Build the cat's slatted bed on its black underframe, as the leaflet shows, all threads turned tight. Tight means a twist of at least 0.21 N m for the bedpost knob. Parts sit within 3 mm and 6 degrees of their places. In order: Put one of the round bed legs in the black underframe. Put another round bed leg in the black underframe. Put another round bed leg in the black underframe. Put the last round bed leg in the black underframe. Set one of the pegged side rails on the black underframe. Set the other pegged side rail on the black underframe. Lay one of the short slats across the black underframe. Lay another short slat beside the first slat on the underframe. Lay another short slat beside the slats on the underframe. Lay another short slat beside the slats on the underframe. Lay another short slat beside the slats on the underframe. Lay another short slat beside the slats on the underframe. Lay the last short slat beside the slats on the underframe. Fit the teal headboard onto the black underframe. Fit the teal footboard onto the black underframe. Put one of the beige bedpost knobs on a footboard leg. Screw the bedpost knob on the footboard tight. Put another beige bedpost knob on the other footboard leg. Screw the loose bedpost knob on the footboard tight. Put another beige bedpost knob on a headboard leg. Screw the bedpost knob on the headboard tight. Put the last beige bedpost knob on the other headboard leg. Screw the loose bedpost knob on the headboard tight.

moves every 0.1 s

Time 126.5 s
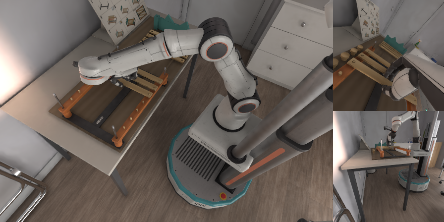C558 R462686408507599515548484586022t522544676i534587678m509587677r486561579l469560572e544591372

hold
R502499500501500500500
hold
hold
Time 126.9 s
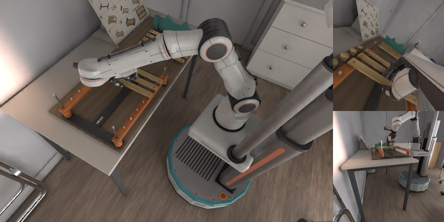C558 R462686408507598516548483586022t522544676i534587678m509587677r486561579l469560572e543592371

R501499500t504525492i498486496m499488496
R501499499t501509498i499495499m500496499
Rt500499500i500501500m500501500
Rt500499500
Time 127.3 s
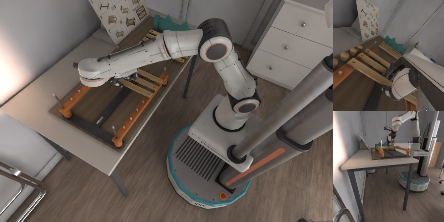C558 R462685408507598516548483586025t522543676i534589679m509589678r486561579l469560572e543592371

R501499500t500498499i500501499m500501499
Rt500498500i500502500m500502500
Rt500496500i500504500m500503500
Rt500497500m500503500
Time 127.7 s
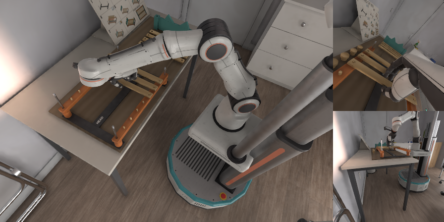C558 R462686408507598516548483586032t521539676i534592678m509592678r486561579l469560572e543592371

R501497500t500499500i500503500r500498505l501498504
R502489500l500498504
R503480502t500501501i499500500r500497514l501496512
R508478510499500500500r500498507l501498506
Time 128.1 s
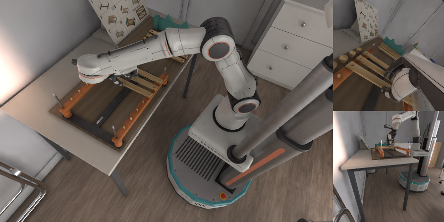C558 R462680408507598516548483586033t521539677i534594678m509593678r486557590l469556581e545590371

R513484520i500499500
R521492532499500501500r500500503l500500502
R526497540498500501500
R530499545498500501500
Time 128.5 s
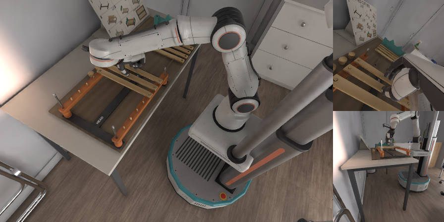C558 R471677423506599513548486587033t521540677i534593678m509593678r486557594l469555584e552585376

R530500545l501500501
R530500545499500501500
R530500545
R530500545499500500500
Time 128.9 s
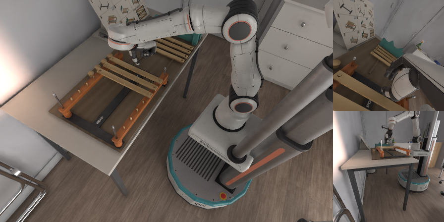C558 R482678443505599510547489587033t521540677i534593678m509593678r486557594l470555585e561581382

R530500546499500500500
R530500546499500501500
R530500545
R530500545500500501500
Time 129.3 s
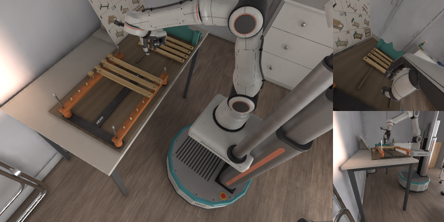C558 R494679463504600507547492588033t521540677i534593678m509593678r486557594l470555585e568579387

R529500545500500501500
R528505543500500500500
R527513540500500500500
R521525531
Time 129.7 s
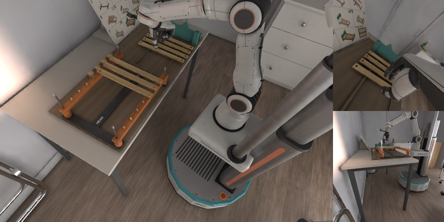C558 R505683481503600505547494588033t521540677i534593678m509593678r486557594l470555585e570579392

R514532521500500500500
R507531510
R503524503
R501513499
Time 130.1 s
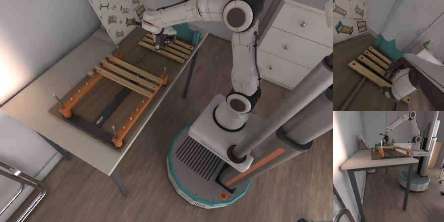C558 R507695485503600504547495588033t521540677i534593678m509593678r486557594l470555585e567581396

R500504499
hold
hold
hold
R501503500
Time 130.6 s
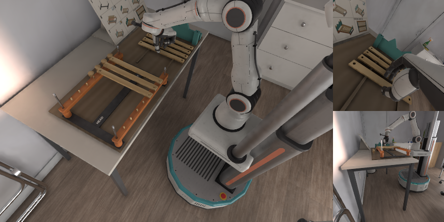C558 R507695485503600505547494588033t521540677i534593678m509593678r486557594l470555585e567582397

R500507500
R500510500501501501500
R500508499
R499504496500500500500
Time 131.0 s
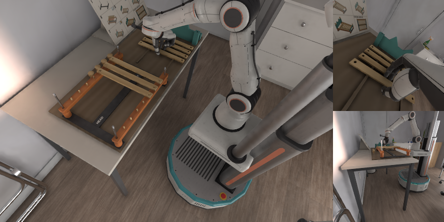C558 R507699485503600506548494588033t521540677i534593678m509593678r486557594l470555585e565583398

R497500493
R497499492
R498499493
R501499499
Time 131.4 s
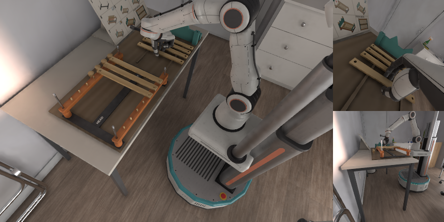C558 R506699482503600506548494588033t521540677i534593678m509593678r486557594l470555585e565583397

R503500505
R504503505
R502506502t500504500i500496500m500497500
R501505500t500506500i500494500m500495500
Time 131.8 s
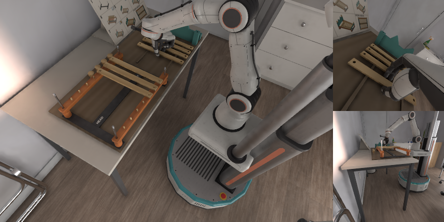C558 R506701484503600505548494588029t521542677i534591678m509592678r486557594l470555585e564583398

R501502500t500506500i500494500m500495500
R501500500t500501500i500498500m500495500
Rt500508498i499495499m500497499r500500499
Rt502521493i498489496m500492496r500500496l500501497
Rt503534488i497484494m499487494l501500496
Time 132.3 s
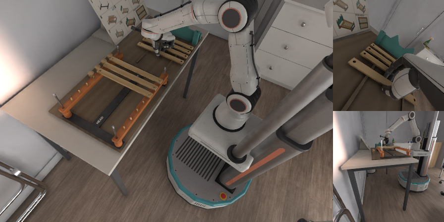C558 R506702484503600505548494588023t521544677i534588678m509589678r486557592l470556583e564583398

Rt504536486i497482493m499485493r500500496l501501496
Rt504535487i497482494r500500496l501501496
Rr500500496
Rr499501496l500501497
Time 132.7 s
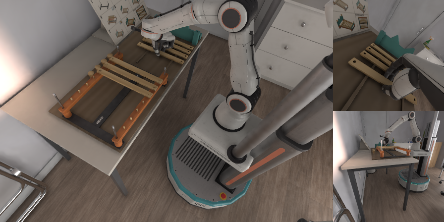C558 R506702484503600505548494588022t521545676i533588678m509588677r486557587l470557578e564583398

R501497500r499501496l500501497
R501488500
R501476499r500501496l500501497
R501462499
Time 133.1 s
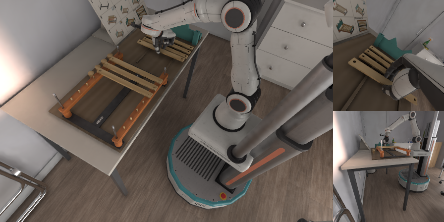C558 R506695484503600505548494588022t521545676i533588678m509588677r486558582l469558574e566582397

R499453498r500501497l500501497
R495448492r500502498
R491451483
R484458473
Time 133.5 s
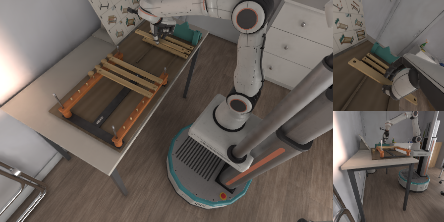C558 R504674479502600506548494588022t521545676i533588678m509588677r486560580l469559572e572578391

R478469464
R474482458
R471491455
R471497454
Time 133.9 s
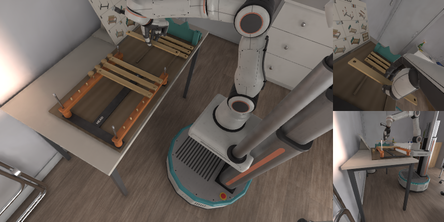C558 R493667461503600506548493588022t521545676i533588678m509588677r486560580l469559572e572578386

R471498454
R471498453
R472499453
R471499453
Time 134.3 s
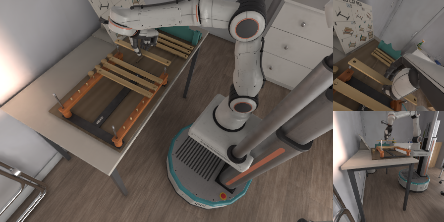C558 R481666440503600507548493587022t521545676i533588678m509588677r486560580l469559572e566579382

R472498454
R471498453
R472499453
R472499454
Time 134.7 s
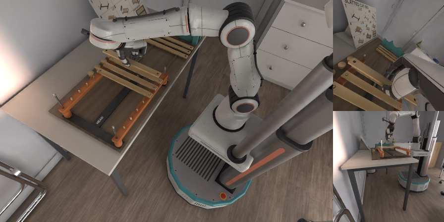C558 R469665420503600507548493587022t521545676i533588678m509588677r486560580l469559572e558582378

R472499454
R473504456
R475511459
R481522469
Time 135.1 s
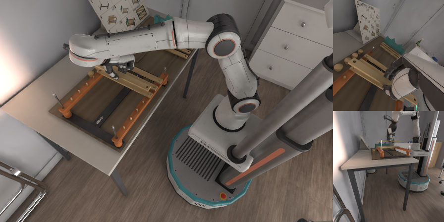C558 R458668401503600507548493587022t521545676i533588678m509588677r486560580l469559572e548588372

R487531479
R494532489
R499526496
R501514499
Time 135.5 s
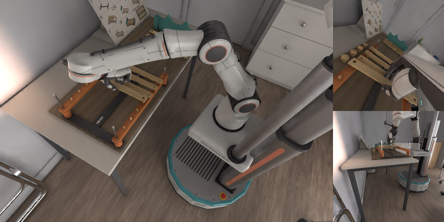C558 R456680397503600506548493588022t521545676i533588678m509588677r486560580l469559572e542592370

hold
hold
hold
hold
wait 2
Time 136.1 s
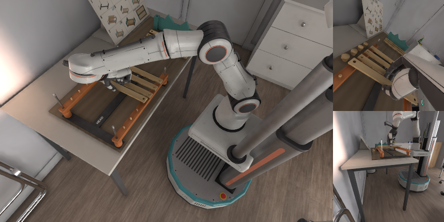C558 R456681397503600506548494588022t521545676i533588678m509588677r486560580l469559572e542592370

R501503500500500501500
R500507500
R501508500501501500500
R501506500502501499500
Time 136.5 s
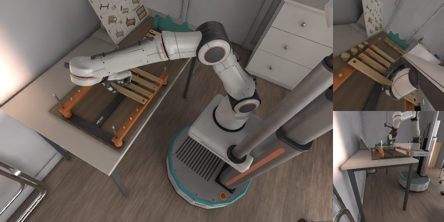C558 R455684397503600507549493587022t521545676i533588678m509588677r486560580l469559572e542593370

R500504499503500499500
R500503499504500498500
R501503498505500497500
R501502499505500497500
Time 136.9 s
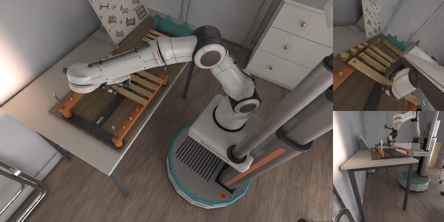C558 R455685397506599513548485587022t521545676i533588678m509588677r486560580l469559572e539595368

R501501500
R501500500
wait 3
R501499500t502518495i499491497m499492497
R500498499t499500500i500499500m500499500
Rt500499500i500501500m500501500
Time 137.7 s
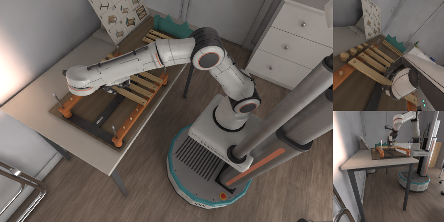C558 R455686397507599515548484586024t521544677i534589678m509589678r486560580l469559572e538596367

Rt500499500i500502500m500501500
Rt500499500i500502500m500502500
Rt500498500i500502500m500502500
Rt500495500i500504500m500504500r500500504l501498504
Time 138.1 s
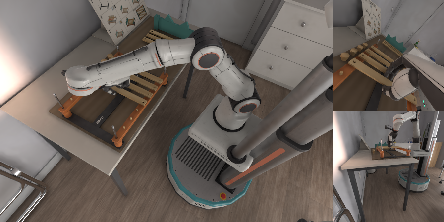C558 R455686396507599515548484586028t521542677i534592679m509592678r486560580l469559572e537597367

Rt500496500i500503500r500498505l500498505
Rm500501500r500496506l501497505
R502493501t501500500r500498507l501499506
R502483501t501501500i500499500m500498500r500499506l500500505
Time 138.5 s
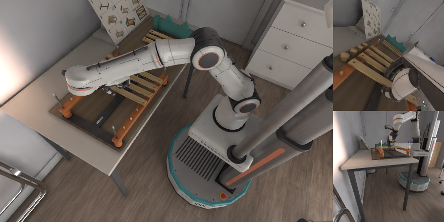C558 R455685396507599515548484586035t521539677i534594679m509594678r486557587l470556579e538596367

R505478507m500499500r499501505l500500504
R511480516r500500503l500500503
R519488528499500500500r500500503
R525495538499500501500l501500502
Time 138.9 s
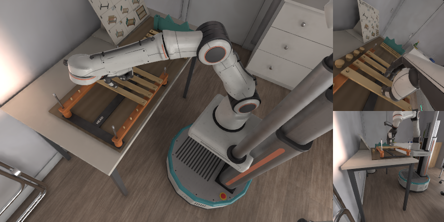C558 R459677403507599514548485586033t521539677i534593679m509593678r486557593l469556584e543592370

R529499543499500501500
R530500545
R530499544499500500500
R531500546499500500500
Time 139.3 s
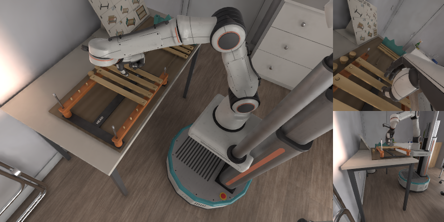C558 R470677423505599512548487587033t521539677i534593679m509593678r486557594l470556585e553585377

R531500546
R531500546500500501500
R530499545
R530499546500500500500
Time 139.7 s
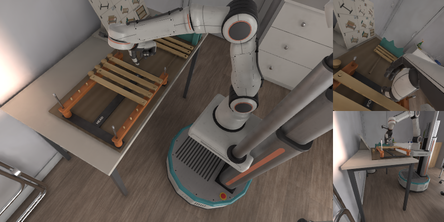C558 R482678443504599510548490587033t521539677i534593679m509593678r486557594l470556585e562581382

R530500546500500500500
R530500545500501500500
R530500545500501501500
R530500546500500501500
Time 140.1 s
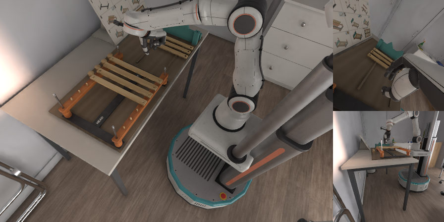C558 R494678463504600507548492587033t521539677i534593679m509593678r486557594l470556585e568579387

R530500546500500500500
R531499546500500500500
R529503544
R528508542500500501500
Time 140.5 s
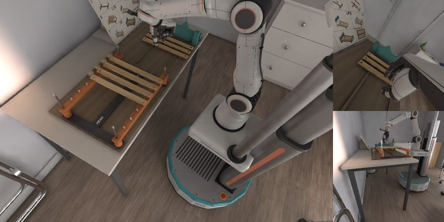C558 R506679483503600505548494588033t521539677i534593679m509593678r486557594l470556585e571579392

R523519535
R517530526
R509533514
R504528506
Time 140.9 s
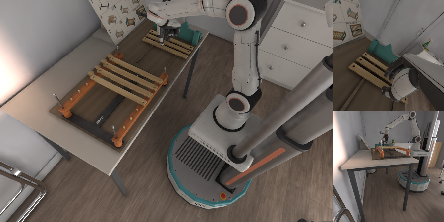C558 R513690495502600504548495588033t521539677i534593679m509593678r486557594l470556585e569581399

R501518501
hold
hold
hold
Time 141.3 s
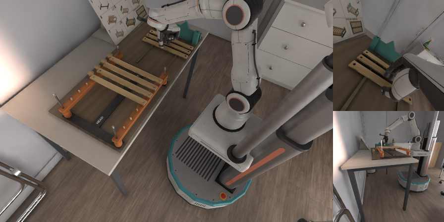C558 R513695495502600505548494588033t521539677i534593679m509593678r486557594l470556585e568582400

hold
R501504499
R501508499
R501510499
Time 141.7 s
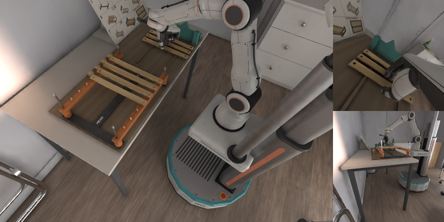C558 R513697495502600505548494588033t521539677i534593679m509593678r486557594l470556585e567583401

R500508499
R499504496
R497501493
R496499492
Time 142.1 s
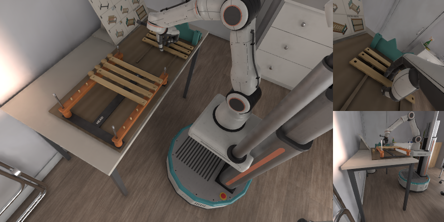C558 R512699493502600506548494588033t521539677i534593679m509593678r486557594l470556585e566583401

R497499494
R501499499
R504500504
R504503505
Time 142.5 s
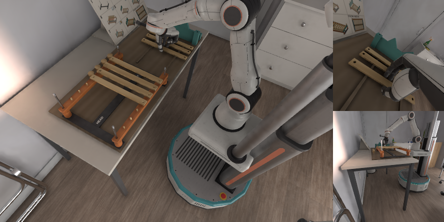C558 R512699493502600506548494588033t521539677i534593679m509593678r486557594l470556585e566583400

R502506502t500503500i500495500m500497500
R501505500t500506500i500493500m500495500
R501502500i500493500m500495500
Rt500501500i500498499m500495500
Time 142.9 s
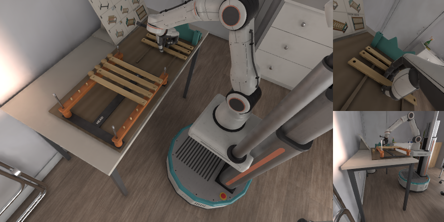C558 R512702494502600505548494588025t521542677i534588679m509589678r486557594l470556585e565584401

Rt500507498i499494498m500497499
Rt502521494i498489496m500492496r500501496l500500497
Rt503533489i497483495m499487494r500500496l501500496
Rt504536487i497482494m499485493r500500496
Ri497481494r500500496l501501496
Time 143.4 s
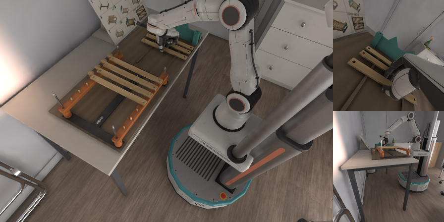C558 R512702494502600505548494588022t521544677i534587678m509588678r486557590l470556581e565584401

Rm499484493r500500496
Rr500500496l501501497
R501497499r500501496l500501497
R501488499
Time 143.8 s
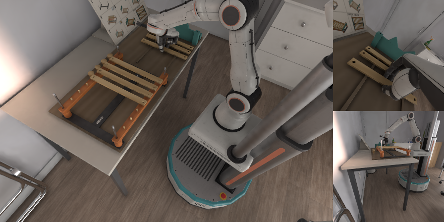C558 R512701494502600505548494588022t521544677i534587678m508588678r486557585l470557577e566584401

R501476499r499501496l500501497
R500462499
R499452498r499501497l500501497
R495449492
